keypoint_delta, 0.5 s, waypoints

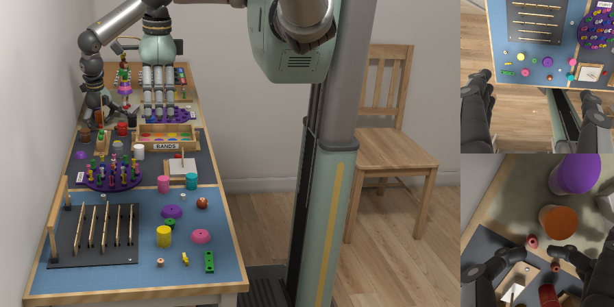R -420 711 1617, 5 99 14, 64 -14 76, 26, tips 0 -23 129, 23 101 130, 0 20 131, -23 102 130. L -139 385 1030, 0 100 0, -15 0 99, 126, tips 0 76 145, 23 -74 147, 0 -74 147, -23 -74 147. Base. Camera 723, 2 44 90, 100 -5 0

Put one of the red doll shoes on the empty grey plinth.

R491505513488499472502508476t500497500i500502498m500503500r500502499 L500500500500500500500500500 B500500500
